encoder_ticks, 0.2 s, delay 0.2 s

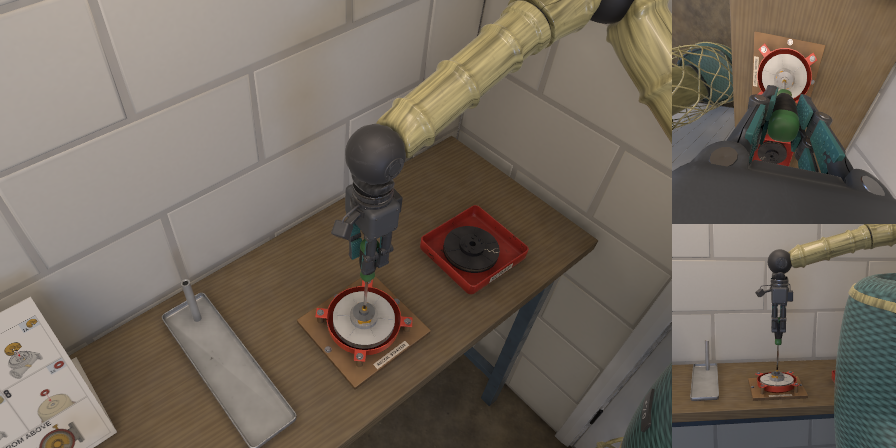R joints 126 34 60 110 116 74 8, 675 -83 246, 0 0 -100, 83 -56 -1, 27. Torso joints 698. Base. Camera 462 503 1042, 28 -59 -76, -91 -42 0
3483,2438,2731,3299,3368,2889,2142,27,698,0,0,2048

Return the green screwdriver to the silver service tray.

3494,2436,2738,3296,3375,2900,2138,0,698,0,0,2048
